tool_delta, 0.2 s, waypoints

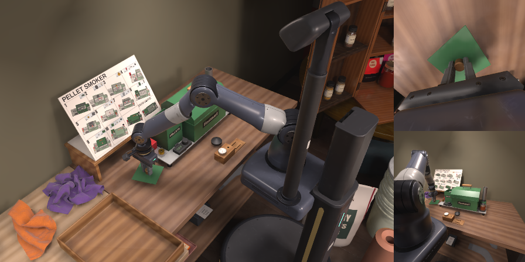R -235 1237 1131, 1 100 0, -79 1 62, 22. Base. Camera 1278, -1 66 75, 100 1 0

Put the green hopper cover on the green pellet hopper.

R500500453500500500478 B500500500
